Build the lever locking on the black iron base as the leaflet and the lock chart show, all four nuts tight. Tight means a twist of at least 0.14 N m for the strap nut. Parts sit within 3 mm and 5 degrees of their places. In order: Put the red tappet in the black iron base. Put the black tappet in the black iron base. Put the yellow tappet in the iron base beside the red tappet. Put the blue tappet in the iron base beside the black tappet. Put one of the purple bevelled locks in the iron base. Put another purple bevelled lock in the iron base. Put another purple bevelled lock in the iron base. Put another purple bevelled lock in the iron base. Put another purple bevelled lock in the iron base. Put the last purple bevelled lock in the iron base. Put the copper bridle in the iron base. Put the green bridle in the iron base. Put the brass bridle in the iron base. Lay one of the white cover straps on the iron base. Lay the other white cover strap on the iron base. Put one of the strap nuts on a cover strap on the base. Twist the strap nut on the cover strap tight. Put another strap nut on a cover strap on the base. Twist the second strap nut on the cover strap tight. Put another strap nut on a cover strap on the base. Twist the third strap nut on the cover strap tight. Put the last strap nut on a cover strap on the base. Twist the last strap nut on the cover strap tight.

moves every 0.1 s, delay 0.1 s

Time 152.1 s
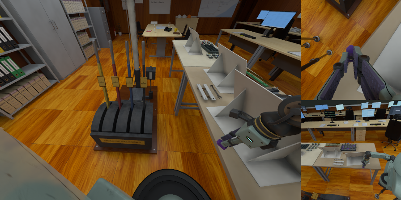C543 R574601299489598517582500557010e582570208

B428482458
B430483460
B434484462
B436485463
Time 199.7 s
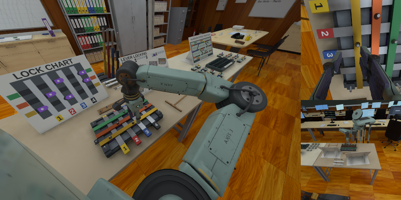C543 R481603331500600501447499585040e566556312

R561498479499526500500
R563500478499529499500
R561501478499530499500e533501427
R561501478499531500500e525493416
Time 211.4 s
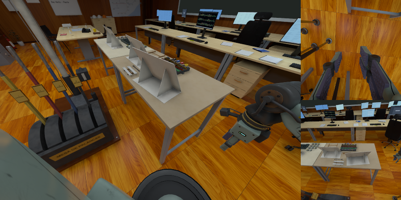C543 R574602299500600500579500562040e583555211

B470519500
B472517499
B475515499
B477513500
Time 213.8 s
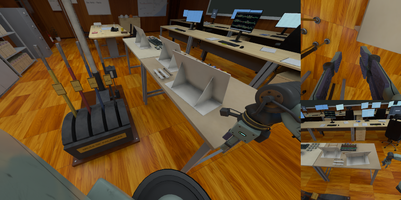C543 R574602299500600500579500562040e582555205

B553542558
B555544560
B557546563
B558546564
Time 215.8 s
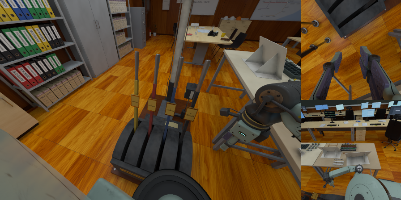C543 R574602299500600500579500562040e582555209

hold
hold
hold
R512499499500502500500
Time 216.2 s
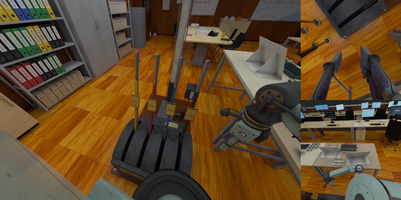C543 R574602299500600500579500562040e582555210

R526500498500505500500
R542503497500510500500
R551505496500514500500
R559506495500517500500
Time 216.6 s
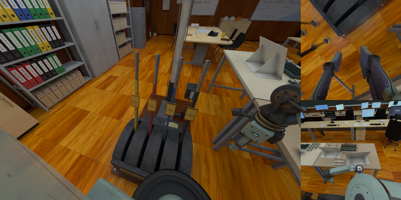C543 R587602298500600500584500554040e582556209

R562506495500518499500
R563506495500520499500
R560505496500521499500
R560505496500522499500
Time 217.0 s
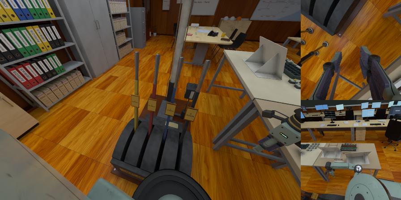C543 R612605295499600500596501529040e583558211

R562506495500522499500
R561507494500521498500
R561507491500521498500
R560508486500520498500
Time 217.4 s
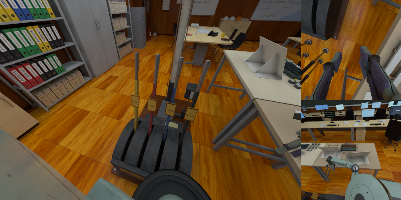C543 R638607293499600500600501498040e587559218

R556510482500518499500
R553512476500516499500
R547513474500513498500
R537511476500509498500
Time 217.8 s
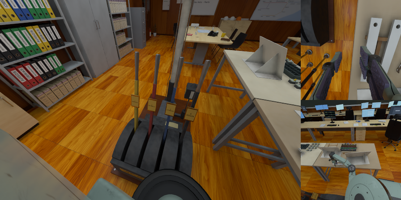C543 R661612284498600500596502473040e590562228

R524507484
R512503492
R504501497
hold
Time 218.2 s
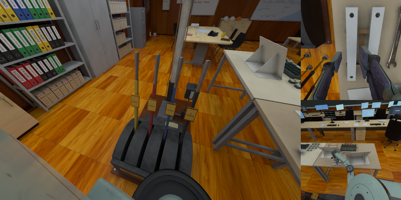C543 R669615278499600501595501468040e592565233

hold
R501508500
R501516500
R501519500
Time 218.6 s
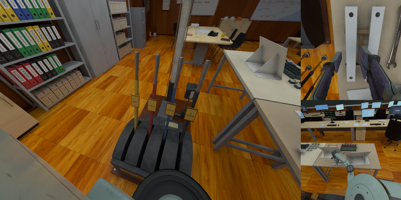C543 R670617278500600500595500468040e592565233

R500515500
R499509500
hold
hold
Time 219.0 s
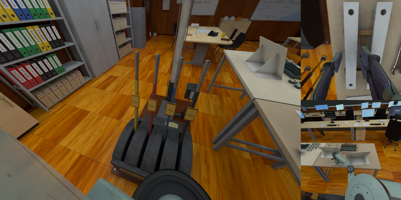C543 R670622278500600500595500468040e592568232

hold
R500500500500500500475
hold
hold
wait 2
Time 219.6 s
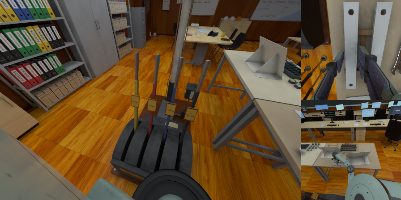C543 R670622278500600500595500468027e592568232

hold
hold
hold
hold
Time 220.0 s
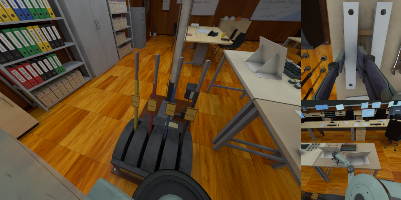C543 R670622278500600500595500468026e592568232

hold
hold
hold
R500490501
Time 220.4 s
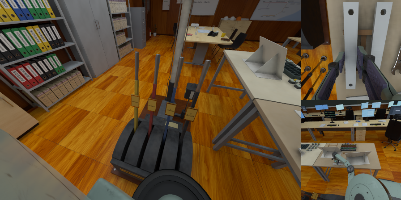C543 R670622278500600500595500468025e592568232

R496478503
R484465509
R470460515
R457468523500503500500
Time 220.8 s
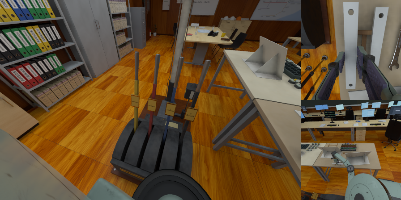C543 R667614280500600500595500468025e591564231

R446481527500506501500
R439489526500509501500
R435491520500512501500
R435494513500514501500
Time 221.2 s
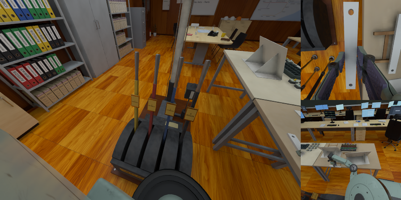C543 R646605290501600500592499461025e587557222

R433496509500515501500
R432496507501516501500
R432496507501516502500
R433497507500515502500
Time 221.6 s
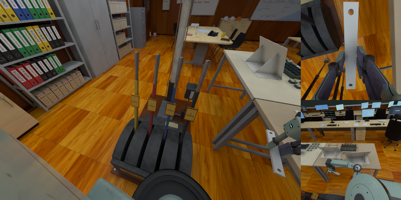C543 R618603294502600500581499442025e581552212

R433497507500515501500
R433497507500514501500e497499495
R437497506500512501500e502505499
R450498505500508502500
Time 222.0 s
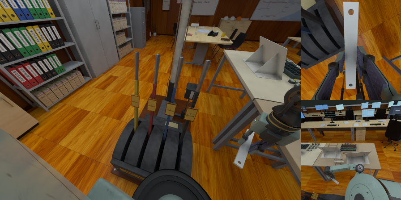C543 R590602297502600500567499426025e578547208

R465498503500505501500
R481498502500503501500
hold
hold
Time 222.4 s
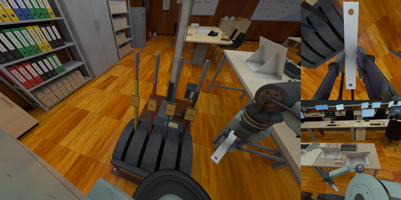C543 R574602299501600500560499420025e577546209

hold
B499500500
B497498500
B493495500
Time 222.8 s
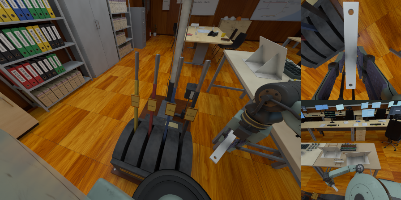C543 R574602299500600500560500420025e577546209

B488492500
B482489500
B477486500
B473484500
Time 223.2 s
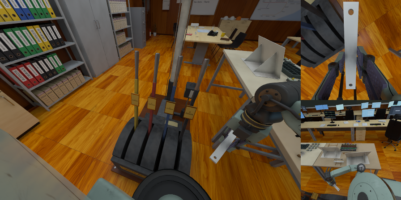C543 R574602299500600500560499420025e577546209

B468481500
B464478500
B459475500
B455472500
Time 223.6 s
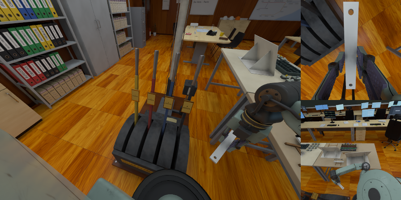C543 R574602299500600500560499420025e578546209

B452470500
B448468500
B446467500
B443465500
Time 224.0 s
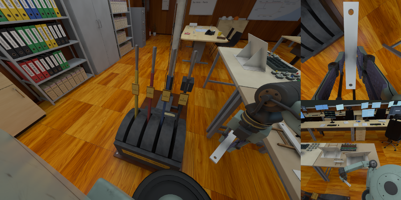C543 R574602299500600500560500420025e577546209

B441463500
B439462501
B437461501
B435461500
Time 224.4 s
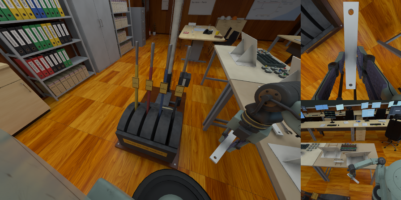C543 R574602299500600500560500420025e577546209

B436461500
B436461500
B435460500
B436461500
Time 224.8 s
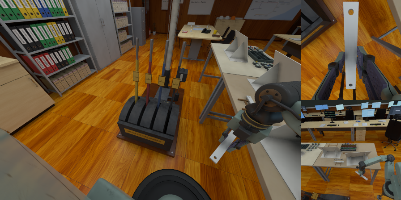C543 R574602299500600500560500420025e577546208

B438462500
B440463500
B440463500
B443465500
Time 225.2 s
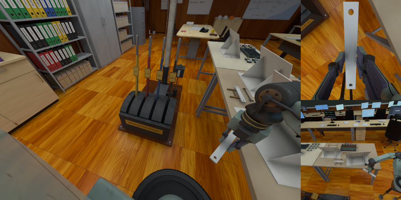C543 R574602299500600500560499420025e578546208

B445466501
B449468501
B453471500
B455472500
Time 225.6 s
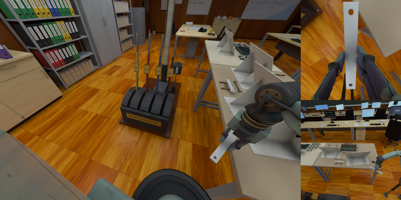C543 R574602299500600500560500420025e577546209

B459475500
B463477500
B468481500
B473484500
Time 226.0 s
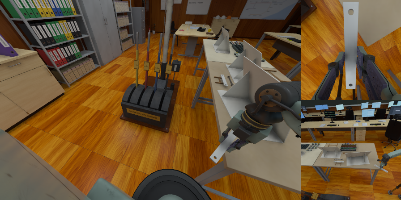C543 R574602299500600500560500420025e577546209

B478486500
B483489500
B488493500
B493496500
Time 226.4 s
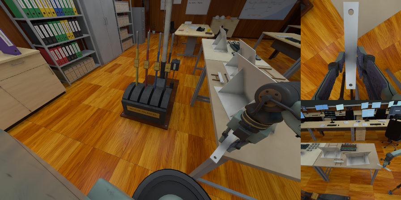C543 R574602299500600500560500420025e577546209

hold
hold
hold
hold
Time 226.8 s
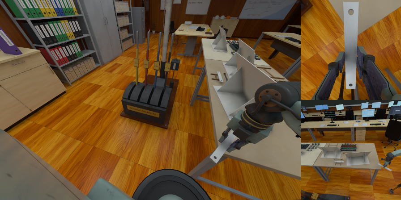C543 R574602299500600500560500420025e577546209

hold
hold
hold
B502498498
B507494494
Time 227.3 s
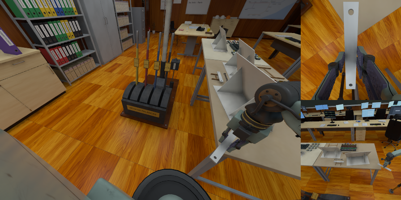C543 R574602299500600500560500420025e577546209

B512488490
B518482485
B523477480
B528472476
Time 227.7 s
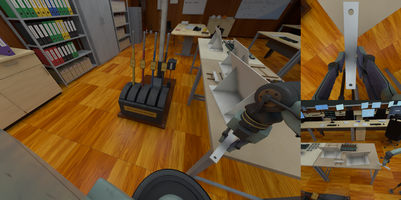C543 R574601299501600500560499420025e578546209

B532468472
B535465470
B538461467
B541458464
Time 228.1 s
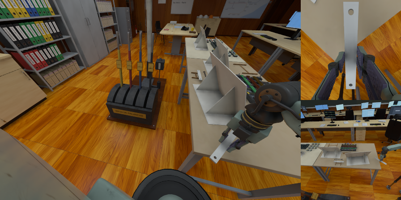C543 R574602299500600500560500420025e578546209

B543457462
B544456462
B544455462
B544455462
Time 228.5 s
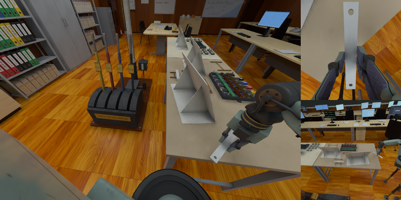C543 R574602299500600500560500420025e577546209

B542456462
B541457463
B539460466
B537463468
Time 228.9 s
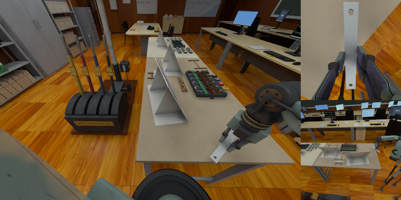C543 R574602299500600500560500420025e577546209

B533467471
B528471475
B524476479
B520480483
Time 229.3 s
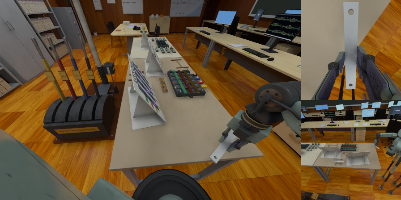C543 R574602299500600500560500420025e577546209

B515486488
B509491492
hold
hold
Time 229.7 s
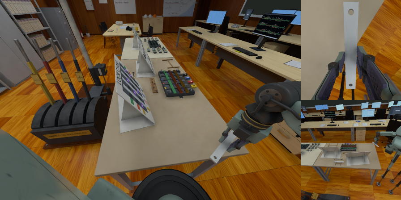C543 R574602299500600500560500420025e577546209

hold
hold
hold
hold
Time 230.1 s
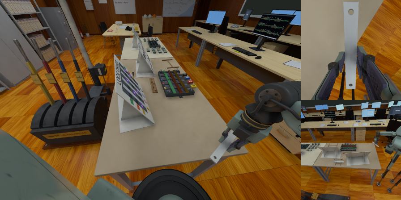C543 R574602299500600500560500420025e577546209

R499498501
R498497509
R497497519e513505521
R494498535500501500500e521509538
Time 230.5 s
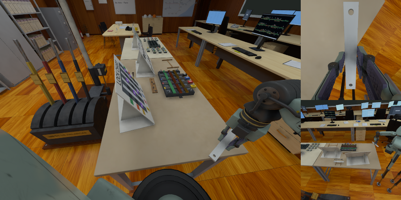C543 R574601301500600500560500420025e578546210

R492499548500502500500e521502551
R490499556500504500500e518498560
R489499560501507499500e516504564
R488499561501509499500e510504564
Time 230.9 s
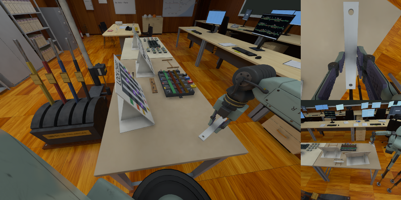C543 R570601322500600499556499417025e586547230

R488499561501511500500
R489499561501512500500
R489499562501512500500
R489499562501512499500
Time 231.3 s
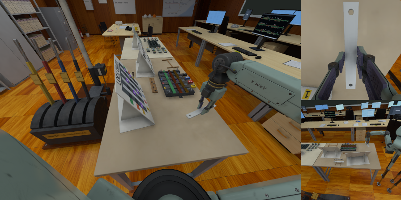C543 R566601347500600499542499409025e588547257

R489499562501512499500
R489499562501512499500
R489499562502512500500
R489499562502511499500
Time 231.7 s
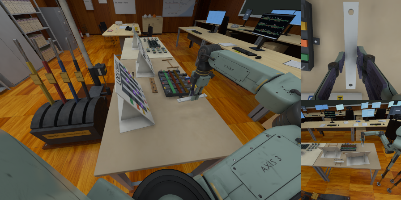C543 R561601373500600498526498404025e581546283

R489500562501510499500
R489504560501508499500
R491509553501505499500
R495514537
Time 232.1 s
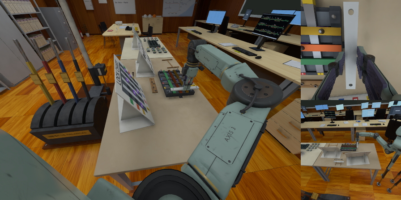C543 R556602398500600499514499401025e567550307

R498517518
R501512506502501500500
R501504501
hold
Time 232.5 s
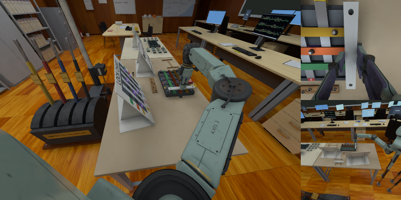C543 R555608406500600500512500401025e560555316

hold
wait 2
R500500500
R500501500
R500503500
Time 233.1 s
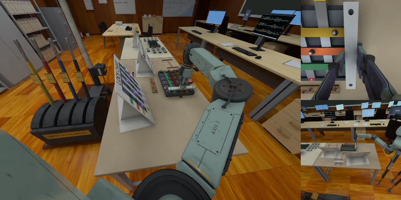C543 R555608406500600500512500401025e560555316

R500504500
R500504499
R500503499
R500504500
